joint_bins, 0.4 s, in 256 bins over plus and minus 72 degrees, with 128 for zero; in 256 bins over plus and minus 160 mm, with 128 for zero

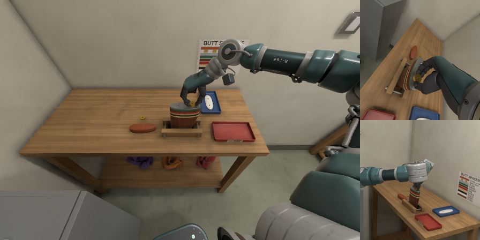R joints 122 64 -122 102 -54 53 137, 522 -198 1000, 3 -1 -100, 38 92 0, 19, tips 16 30 124, 23 64 125, 6 63 125, -10 40 63, -21 40 57. Torso joints 646. Base. Head -18 48. Camera 137 -20 1366, 63 -20 -75, -30 -95 1

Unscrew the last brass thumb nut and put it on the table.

111 111 143 99 149 172 59 8 128 130 127 128 126 128 128 126 128 128 129 125 128 128 125 128 128 128 128 128 128
